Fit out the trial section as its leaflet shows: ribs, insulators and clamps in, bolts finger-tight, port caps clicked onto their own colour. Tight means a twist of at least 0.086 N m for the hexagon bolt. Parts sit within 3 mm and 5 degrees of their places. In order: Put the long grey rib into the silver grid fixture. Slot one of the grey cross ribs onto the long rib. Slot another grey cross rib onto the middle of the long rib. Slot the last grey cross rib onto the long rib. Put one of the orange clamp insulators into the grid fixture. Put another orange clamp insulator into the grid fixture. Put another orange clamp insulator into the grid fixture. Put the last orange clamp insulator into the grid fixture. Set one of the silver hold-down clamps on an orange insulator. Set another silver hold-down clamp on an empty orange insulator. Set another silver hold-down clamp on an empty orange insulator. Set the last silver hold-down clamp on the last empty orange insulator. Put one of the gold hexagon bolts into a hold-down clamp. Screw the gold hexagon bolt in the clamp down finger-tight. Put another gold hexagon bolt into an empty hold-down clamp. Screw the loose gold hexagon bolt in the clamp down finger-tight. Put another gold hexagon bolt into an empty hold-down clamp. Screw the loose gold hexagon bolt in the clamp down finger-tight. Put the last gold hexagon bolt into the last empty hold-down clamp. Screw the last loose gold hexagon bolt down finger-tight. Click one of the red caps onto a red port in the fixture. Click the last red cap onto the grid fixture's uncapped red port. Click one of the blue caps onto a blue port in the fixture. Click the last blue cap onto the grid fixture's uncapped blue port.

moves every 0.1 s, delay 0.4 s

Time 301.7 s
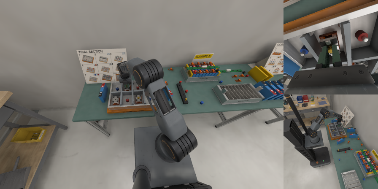C556 R465663379501600497599498488012e504570319 E495556

R502499502501558499500
R502499501501557498500
R502499501501557498500
R502499501501555498500
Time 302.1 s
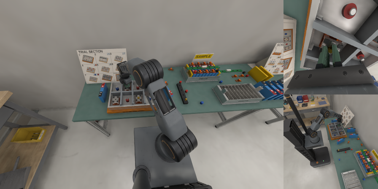C556 R465663379501600498557498418012e504570319 E495556

R502499501501550499500
R502499501501538499500
R502499500500519499500
hold
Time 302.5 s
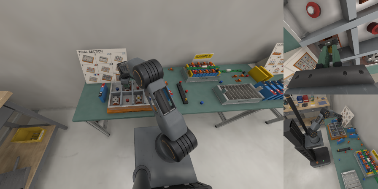C556 R465664379501600498478498402012e504570319 E495556

hold
R501500500500500500500
hold
hold
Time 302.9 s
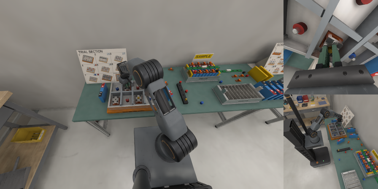C556 R465664379501600498431499428012e504570319 E495556

hold
R500500500500500500500
hold
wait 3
R500500500500500500510
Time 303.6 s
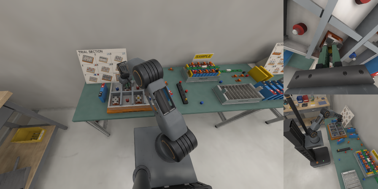C556 R465664379501600498430499428012e504570319 E495556

hold
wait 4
R501500500500495500500
R502500500500488500500
R502499500500479500500
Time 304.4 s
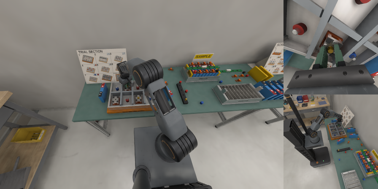C556 R465664379501600498430499428022e504570319 E495556

R501499500500472500500
R500500500500462500500
R500500500499452501500
R500500500499445501500
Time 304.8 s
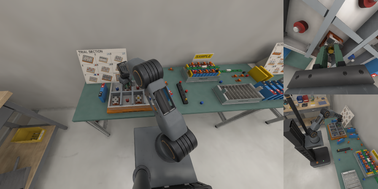C556 R465664379501600498439499421022e504570319 E495556

R500500500499443501500
R500500500500443501500
R500500500500443501500
R501500500499442500500
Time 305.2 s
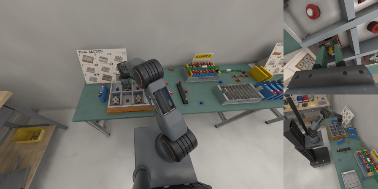C556 R465663379501600498495498400022e504570319 E495556

R500500500499442500500
R500500500499442501500
R500500500499443501500
R500500500499443501500
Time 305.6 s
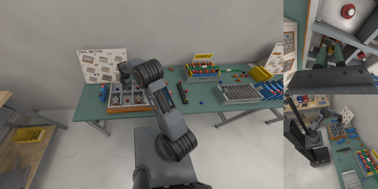C556 R465664379501600498570498429022e504570319 E495556

R500500500500443501500
R500500500500442501500
R501499500499442500500
R500500500499442500500
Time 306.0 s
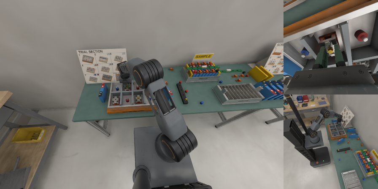C556 R465664379501600498600499504022e504570319 E495556

R500500500499442501500
R500500500499443501500
R500500500500443501500
R500500500500443501500
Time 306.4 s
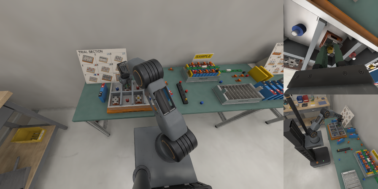C556 R465663379502600498563501577022e504570319 E495556

R500500500500442501500
R500499500499442500500
R500500500499443500500
R500500500499448501500
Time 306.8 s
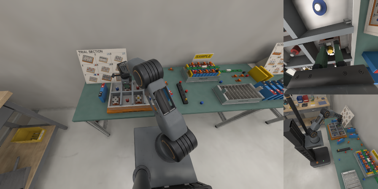C556 R465664379501600498485502599022e504570319 E495556

R500500500500456501500
R501500500500471501500
R500500500500486500500
hold
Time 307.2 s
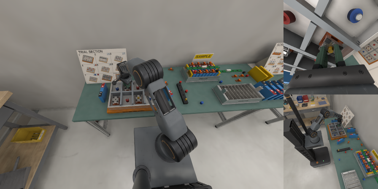C556 R465664379502600498417503556022e504570319 E495556

hold
R500500500500500500478
hold
hold
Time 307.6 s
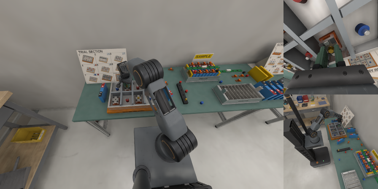C556 R465664379501600498403502524022e504570319 E495556

hold
hold
hold
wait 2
R501500500500510500500
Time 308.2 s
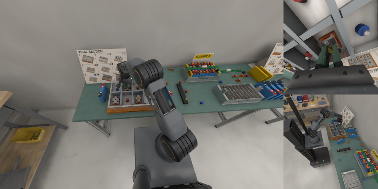C556 R465664379501600498403502523013e504570319 E495556

R501500500500527500500
R501500500500542500500
R500500500501552499500
R500500500501556499500
R500500500501557499500
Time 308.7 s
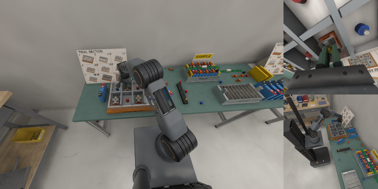C556 R465664379501600498404502528012e504570319 E495556

R500500500501558499500
R500500500501558499500
R500499501500557499500
R500499501501558500500
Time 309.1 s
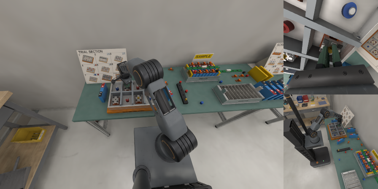C556 R465664379501600498445502583012e504570319 E495556

R500499501501558500500
R500499501501558499500
R500499502501557499500
R500499502501557499500
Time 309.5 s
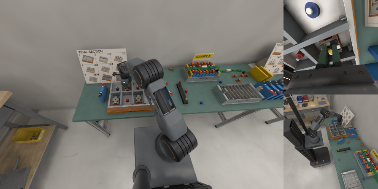C556 R465664379502600498525502597012e504570319 E495556

R500499502501557499500
R501499502501558499500
R501499502502558499500
R501499502502557499500
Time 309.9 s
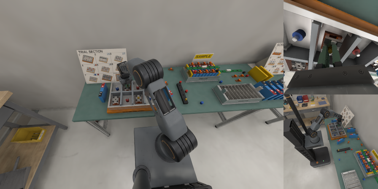C556 R465664379502600498589500546012e504570319 E495556

R501499502501558499500
R501499502501558499500
R502499502501558499500
R502499501501557499500
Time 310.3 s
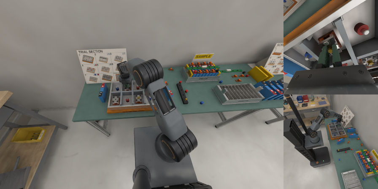C556 R465664379501600497594498465012e504570319 E495556

R502499501501557499500
R502499501501557498500
R502499501501555498500
R502499501501550499500
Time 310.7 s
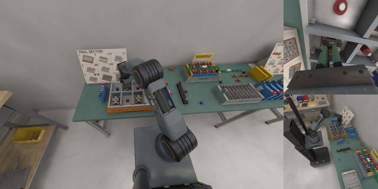C556 R465664379501600498537497407012e504570319 E495556

R502499500501536499500
R502499500500518499500
hold
hold
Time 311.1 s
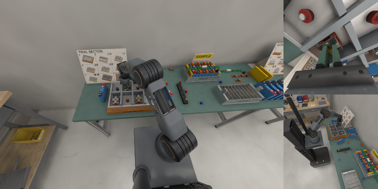C556 R465664379501600498457499410012e504570319 E495556

R501500500500500500500
hold
hold
hold
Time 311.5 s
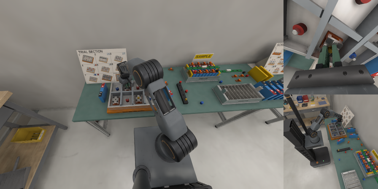C556 R465664379501600498430499428012e504570319 E495556

R500500500500500500500
hold
hold
hold
R500500500500500500510
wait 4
R501500500500494500500
R502499500500486500500
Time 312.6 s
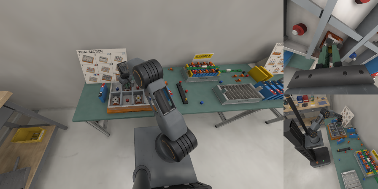C556 R465664379501600498430499429012e504570319 E495556

R502499500500478500500
R501500500500471500500
R500500500499461500500
R500500500499451501500
